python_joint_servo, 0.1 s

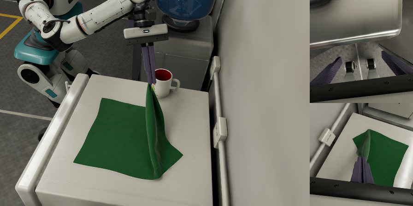R joints 95 51 -59 67 -133 109 74, 580 -541 196, 27 -43 -86, -94 -30 -14, 1. L joints 116 0 -105 78 -61 82 -107, 436 -60 75, 0 0 -100, 0 -100 0, 128. Torso joints 259. Camera 615 -1170 717, -2 71 -70, 99 12 10
right.servo_j([1.653, 0.884, -1.033, 1.162, -2.314, 1.906, 1.295])
right.gripper.move(0.001)
left.servo_j([2.020, -0.007, -1.825, 1.355, -1.073, 1.439, -1.871])
left.gripper.move(0.128)
torso.move(0.259)

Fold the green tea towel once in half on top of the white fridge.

right.servo_j([1.759, 0.952, -1.220, 1.253, -2.157, 2.007, 1.601])
right.gripper.move(0.000)
left.servo_j([2.026, -0.007, -1.820, 1.350, -1.068, 1.448, -1.874])
torso.move(0.255)
